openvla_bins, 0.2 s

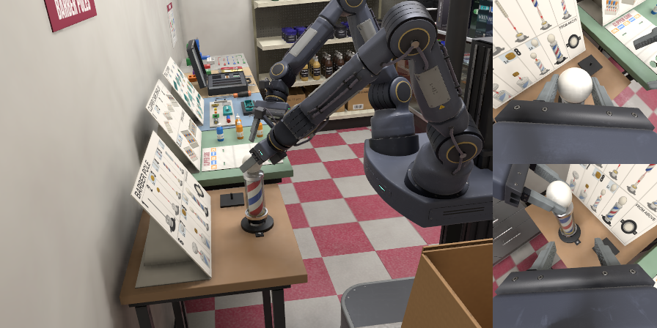R 53 -76 1288, -28 93 -23, -87 -15 47, 69. L 14 -2 1187, -53 46 71, 61 -38 70, 56. Base. Camera 1504, -8 -90 -42

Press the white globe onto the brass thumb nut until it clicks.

128 128 128 128 128 128 161 128 122 126 128 128 128 101 128 128 128
